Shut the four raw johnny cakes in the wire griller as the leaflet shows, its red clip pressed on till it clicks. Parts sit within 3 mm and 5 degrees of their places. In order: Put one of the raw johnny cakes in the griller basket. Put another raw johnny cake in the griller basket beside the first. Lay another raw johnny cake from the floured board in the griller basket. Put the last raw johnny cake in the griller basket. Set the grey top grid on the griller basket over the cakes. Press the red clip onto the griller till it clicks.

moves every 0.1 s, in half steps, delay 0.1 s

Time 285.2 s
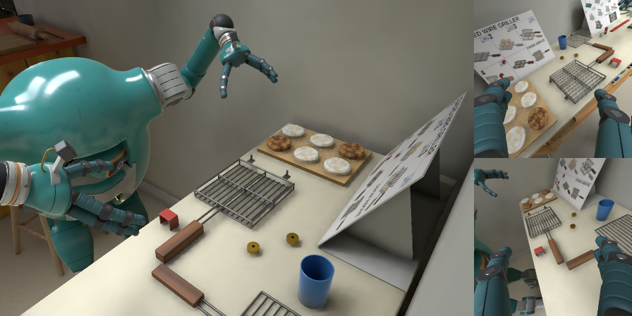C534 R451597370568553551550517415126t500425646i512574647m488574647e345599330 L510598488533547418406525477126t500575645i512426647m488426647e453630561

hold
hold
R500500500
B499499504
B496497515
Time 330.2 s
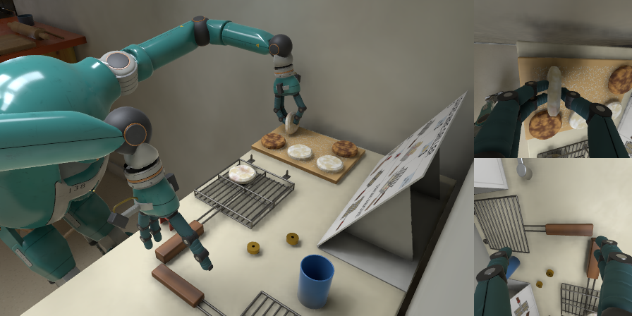C534 R475623362525596487426527561126t500425646i512574647m488574647e395556335 L547636511521596482573472437011t500516645i512487646m488487646e472580563

L490448498487518489500
L481446487485524488500
L467462461486530493500
L455482437489534496500
L447494423492536499500
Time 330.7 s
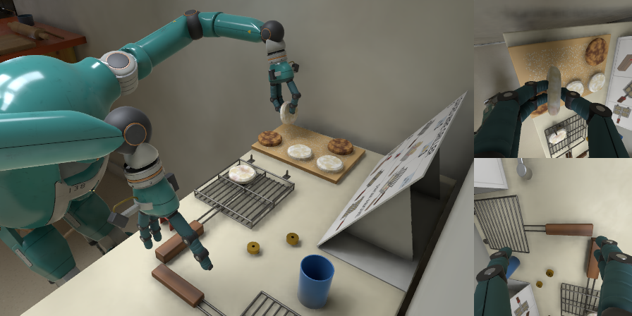C534 R475623362525596487426527561126t500425646i512574647m488574647e395556335 L541626505523592467556460428011t500516645i512487646m488487646e467577567

L444496420494538500500
L441498417492538499500
L441500415491538501500
L443500416493538502500e521506482
L443500416494538500500
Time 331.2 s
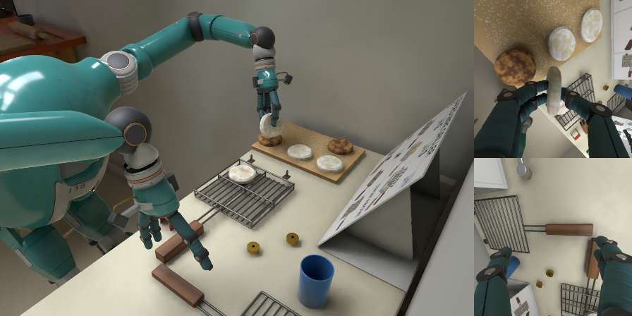C534 R475623362525596487426527561126t500425646i512574647m488574647e395556335 L525625483509589455528454416011t500516645i512487646m488487646e469578565

L443496416492538499500
L443498418491536501500
L443500418492536499500
L443500418492538499500
L441498415494538500500
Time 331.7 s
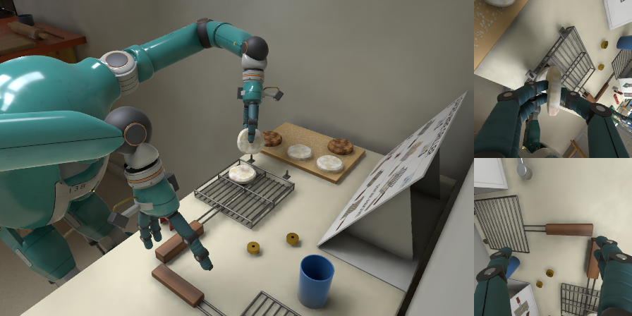C534 R475623362525596487426527561126t500425646i512574647m488574647e395556335 L508625458491585448495448415011t500516645i512487646m488487646e480582555

L443498416494538500500e543516441
L443498416492538499500e539514440
L446500421491536501500e536516436
L455506435491534501500
L470512453489534500500
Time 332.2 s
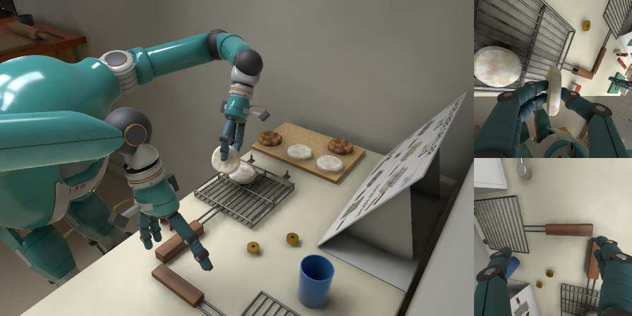C534 R475623362525596487426527561126t500425646i512574647m488574647e395556335 L494625438475582449469443424011t500516645i512487646m488487646e488586541

L484520475489532502500
L493526489489528502500
L499524496490522503500
L499518497493518502500
L500510500496510501500
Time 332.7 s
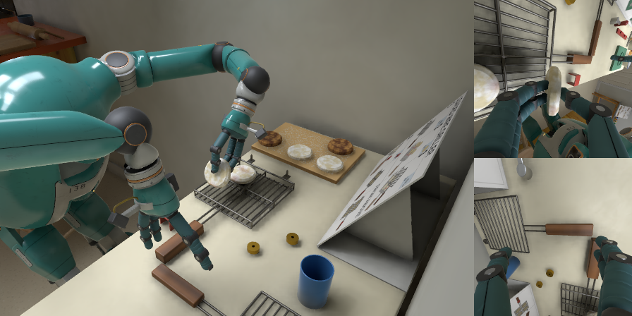C534 R475623362525596487426527561126t500425646i512574647m488574647e395556335 L490630433460577450452436440011t500516645i512487646m488487646e492593534

hold
L500498500500500500500
hold
hold
L498518499
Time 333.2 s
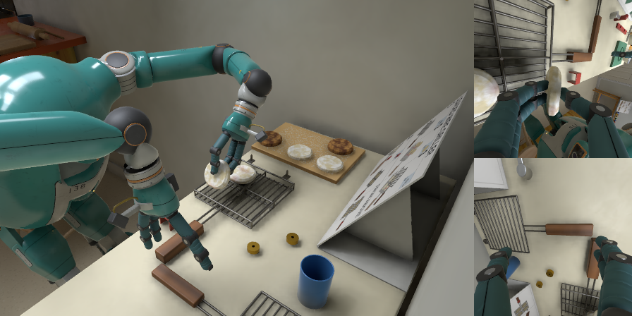C534 R475623362525596487426527561126t500425646i512574647m488574647e395556335 L490631433459576450451435442011t500516645i512487646m488487646e492595533

L497532497
L495534496
L496526494
L496520494
L493514495
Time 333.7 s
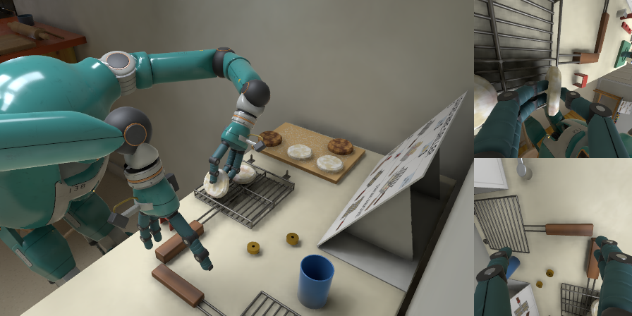C534 R475623362525596487426527561126t500425646i512574647m488574647e395556335 L489638432459576450451435442011t500516645i512487646m488487646e493598533

L494510494
L494506494
hold
L499500497
hold
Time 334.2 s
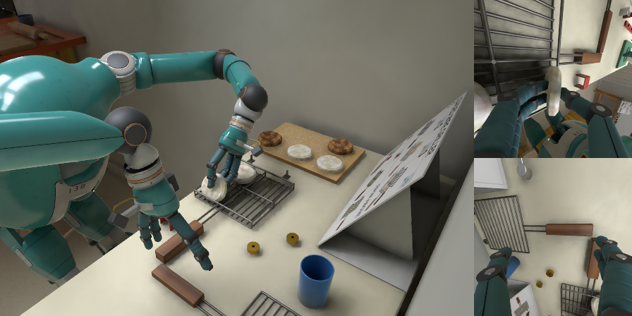C534 R475623362525596487426527561126t500425646i512574647m488574647e395556335 L488640430459576450451435442011t500516645i512487646m488487646e493599532

hold
L497496497503502499500t500499500i500501500
L497490497505502498500t500501500i500498500m500498500
L500480500506500496500t500505500i500494500m500494500
L505474508506500494500t500508500i500491500m500491500
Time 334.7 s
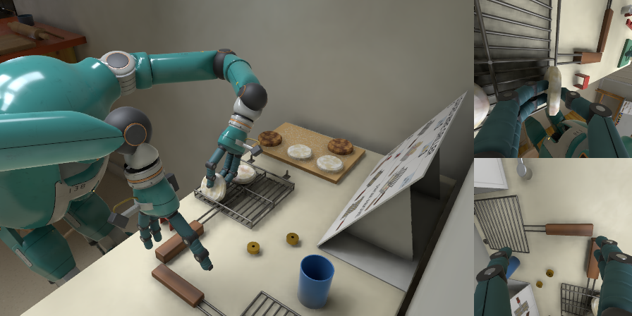C534 R475623362525596487426527561126t500425646i512574647m488574647e395556335 L488638430460578453449438440015t500517645i512485646m488485646e493597530

L509478512506500494500i500492500m500492500
L510486512506500494500
L511498510506500494500
L509506510508500495500
L507512509508500495500
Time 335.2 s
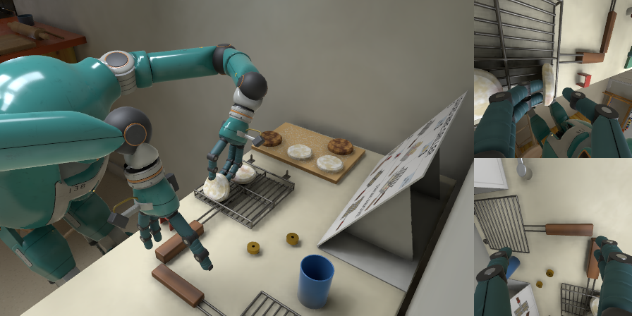C534 R475623362525596487426527561126t500425646i512574647m488574647e395556335 L490635433464583457446444437029t500523645i512477646m488477646e493594530

L505516508506500494500
L504516506506500494500
L503514503506500494500
L501510503506500494500e502488490
L499506502508500495500
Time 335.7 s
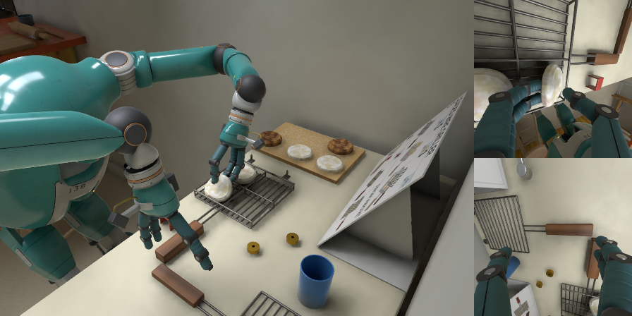C534 R475623362525596487426527561126t500425646i512574647m488574647e395556335 L492639435469588464443452433030t500524645i512477646m488477646e493593529

L505502504508500495500
L507502509508500495500
L510494512507500492500
L509492512510500491500
L504488506516500486500
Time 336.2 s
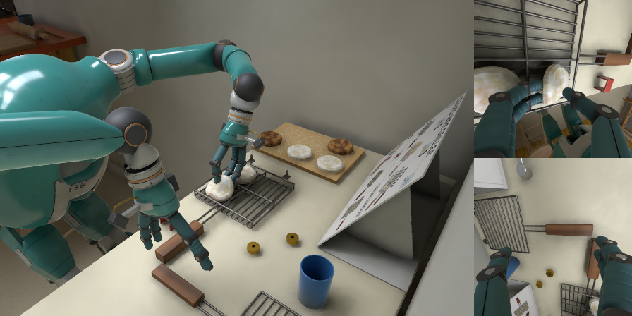C534 R475623362525596487426527561126t500425646i512574647m488574647e395555335 L493639437474592470440460430030t500524645i512477646m488477647e494591528

L500484500523500483500
L497476497526500480500
L496472494525500479500
L496480494514500486500
hold
